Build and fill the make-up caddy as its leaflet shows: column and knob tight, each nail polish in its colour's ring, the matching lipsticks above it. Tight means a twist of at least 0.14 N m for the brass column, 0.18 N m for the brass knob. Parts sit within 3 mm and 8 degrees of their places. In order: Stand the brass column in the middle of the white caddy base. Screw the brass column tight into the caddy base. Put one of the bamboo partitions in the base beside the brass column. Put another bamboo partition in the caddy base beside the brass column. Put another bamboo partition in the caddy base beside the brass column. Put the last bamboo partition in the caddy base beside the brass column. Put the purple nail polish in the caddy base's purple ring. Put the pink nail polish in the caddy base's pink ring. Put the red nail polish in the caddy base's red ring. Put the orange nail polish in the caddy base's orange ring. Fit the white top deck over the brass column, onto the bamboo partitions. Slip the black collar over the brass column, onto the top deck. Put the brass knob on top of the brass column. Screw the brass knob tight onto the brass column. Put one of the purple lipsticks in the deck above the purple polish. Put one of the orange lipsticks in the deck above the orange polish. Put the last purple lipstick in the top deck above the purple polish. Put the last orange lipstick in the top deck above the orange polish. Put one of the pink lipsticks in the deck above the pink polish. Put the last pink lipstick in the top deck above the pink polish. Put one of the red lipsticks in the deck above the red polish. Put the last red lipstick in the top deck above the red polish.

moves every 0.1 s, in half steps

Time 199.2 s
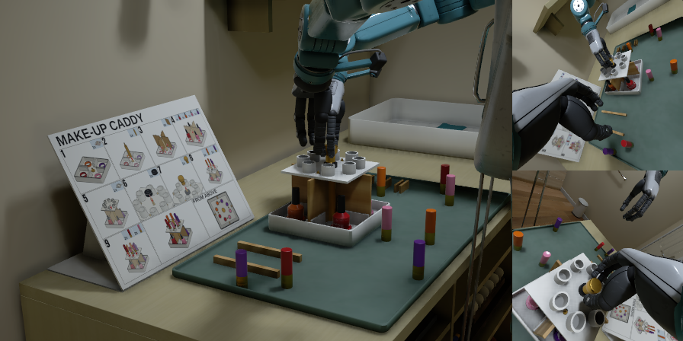C517 R538603611500600500463500407036t515521624i524572626m506572625e606534651 L522582543500600500520500402042t515482624i523425626m506425625e536510452

R500500497499414501500
R501500499501436501500
R500500500503466500500
R499498501503488500500
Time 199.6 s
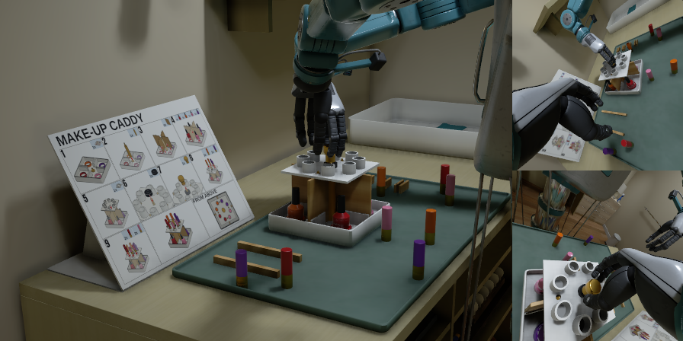C517 R538603610500600499519499402036t515521624i524572626m506572625e596535636 L522582543500600500520500402042t515482624i523425626m506425625e536510452

hold
hold
Rt500503500i500496500m500497500
Rt500504500i500494500m500496500
